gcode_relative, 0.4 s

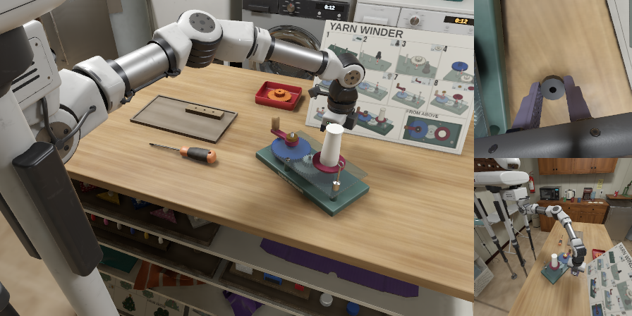R 780 -384 835, 0 0 -100, 98 -22 0, 28. Base. Camera -60 -451 1470, 71 29 -64, 37 -93 -1

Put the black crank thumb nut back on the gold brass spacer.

G91 G1 X-5.2 Y6.2 Z45.4 A0.0 B0.0 C1.6 S18.6
